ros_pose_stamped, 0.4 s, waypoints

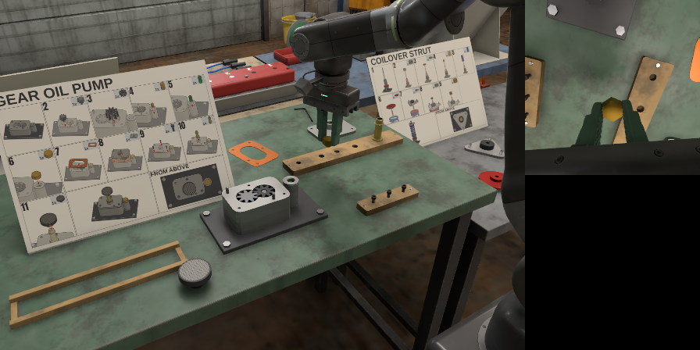R 562 52 944, 0 -1 -100, 95 30 0, 23. Camera -122 593 1401, 74 -40 -54, -49 -87 -3
pose: {position: {x: 0.5620, y: 0.0515, z: 0.9435}, orientation: {x: 0.590, y: 0.808, z: -0.002, w: 0.003}}
gripper: {position: 0.0234}

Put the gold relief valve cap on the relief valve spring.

pose: {position: {x: 0.5223, y: 0.1435, z: 0.9587}, orientation: {x: 0.308, y: 0.951, z: 0.001, w: 0.001}}
gripper: {position: 0.0172}
